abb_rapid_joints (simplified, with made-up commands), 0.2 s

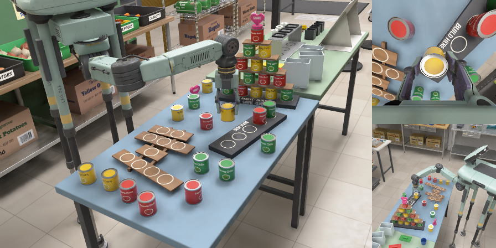R joints 7 100 -87 97 -80 93 -50, 618 349 120, 0 -1 -100, 65 76 -1, 52. Torso joints 606. Base. Camera 1638 -418 769, -76 43 -48, 53 84 -8
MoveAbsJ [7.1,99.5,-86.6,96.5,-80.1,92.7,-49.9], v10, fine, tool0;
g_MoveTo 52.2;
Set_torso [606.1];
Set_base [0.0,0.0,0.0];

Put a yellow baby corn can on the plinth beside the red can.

MoveAbsJ [4.1,99.9,-87.6,92.1,-80.2,92.0,-41.4], v150, fine, tool0;
g_MoveTo 42.9;
Set_base [-0.1,0.1,0.0];
